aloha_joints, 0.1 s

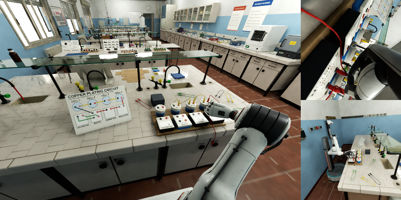R joints 59 40 88 60 84 129, 635 -476 1015, 89 -33 -31, 33 94 -5, 0, tips 25 56 153, 27 76 156, 9 62 94, -14 59 83, -31 58 75. Torso joints 516. Base. Camera 27 138 1599, 80 -15 -59, -18 -98 0
[1.035, 0.702, 1.542, 1.052, 1.466, 2.244, 0.00, 0.025, 0.056, 0.153, 0.027, 0.076, 0.156, 0.009, 0.062, 0.094, -0.014, 0.059, 0.083, -0.031, 0.058, 0.075, 0.516, 0.000, 0.000, 0.000]

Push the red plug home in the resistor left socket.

[1.035, 0.702, 1.542, 1.053, 1.466, 2.242, 0.05, 0.025, 0.046, 0.154, 0.026, 0.088, 0.157, 0.009, 0.062, 0.104, -0.015, 0.058, 0.092, -0.030, 0.056, 0.084, 0.516, 0.000, 0.000, 0.000]
